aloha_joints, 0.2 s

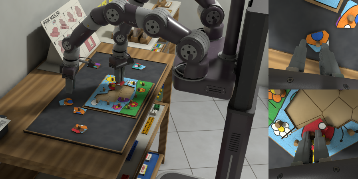R joints -21 37 41 79 0 23 48, 429 -47 61, -1 -1 -100, 44 90 -1, 10. L joints -5 66 8 64 -1 39 15, 590 146 77, 6 1 -100, -17 99 0, 28. Torso joints 755. Base. Camera -156 1605 1041, 25 -82 -51, -95 -32 4
[-0.087, 1.145, 0.132, 1.116, -0.020, 0.687, 0.268, 0.30, -0.370, 0.649, 0.722, 1.375, -0.008, 0.400, 0.834, 0.11, 0.755, 0.000, 0.000, 0.000]

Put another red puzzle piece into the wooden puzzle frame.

[-0.056, 1.192, 0.105, 1.050, -0.033, 0.722, 0.327, 0.30, -0.385, 0.693, 0.720, 1.344, -0.009, 0.391, 0.920, 0.00, 0.755, 0.000, 0.000, 0.000]
